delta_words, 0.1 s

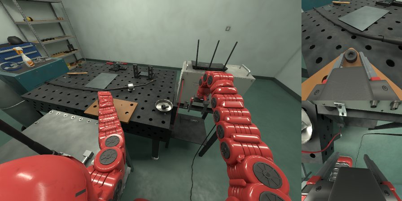R 316 523 486, 0 100 0, 97 0 -26, 80. L -454 582 721, -50 57 65, 79 0 61, 48. Camera 631, 0 66 76, 100 0 0

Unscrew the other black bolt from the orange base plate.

R down 1 near 1 tipaway 0 L left 1 up 1 near 2 cw 14 open 6
